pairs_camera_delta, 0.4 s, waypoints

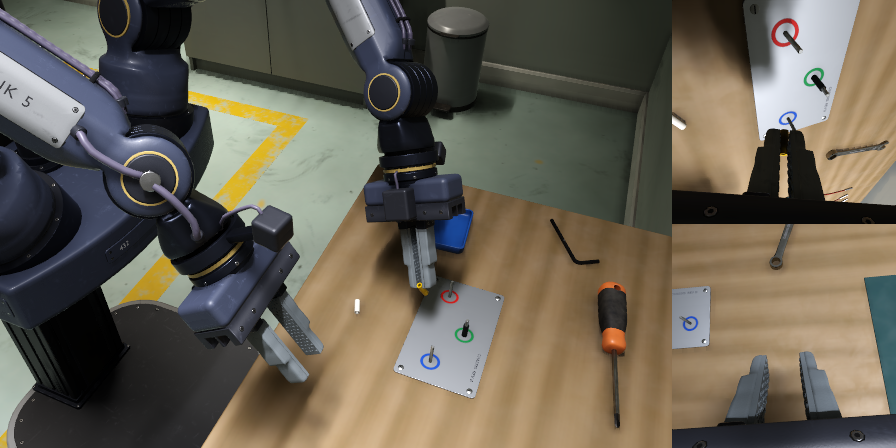R -33 125 589, 53 76 38, -39 62 -68, 24. L 105 65 758, 13 98 14, 81 -3 -58, 6. Camera 1453, 0 -74 -67

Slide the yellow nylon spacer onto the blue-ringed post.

R: position x=+0 y=+0 z=+0 | L: position x=+7 y=+41 z=-30 rotation rx=-11.7 ry=-32.2 rz=+0.5 grip=-6
